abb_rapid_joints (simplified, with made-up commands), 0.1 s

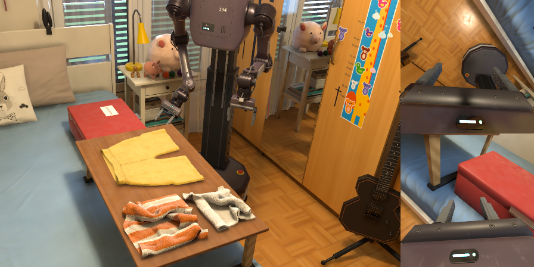R joints -43 11 -27 85 43 16 0, 258 -221 690, 87 -21 -44, -4 -93 36, 56. L joints -28 1 -2 126 1 -98 1, 304 219 825, 0 0 -100, 0 -100 0, 110. Torso joints 780. Base. Camera 2079 562 1751, -83 -25 -49, -33 94 6
T_ROB_R: MoveAbsJ [-42.6,11.1,-27.0,85.4,42.9,16.2,0.2], v10, fine, tool0;
T_ROB_R: g_MoveTo 56.0;
T_ROB_L: MoveAbsJ [-28.4,1.0,-1.6,125.8,1.3,-97.7,0.7], v10, fine, tool0;
T_ROB_L: g_MoveTo 110.0;
Set_torso [780.3];
Set_base [0.0,0.0,0.0];

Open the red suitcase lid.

T_ROB_R: MoveAbsJ [-41.6,8.3,-26.5,81.4,48.7,18.5,-5.2], v200, fine, tool0;
T_ROB_R: g_MoveTo 51.0;
T_ROB_L: MoveAbsJ [-28.5,1.0,-1.6,126.0,1.3,-97.5,0.7], v10, fine, tool0;
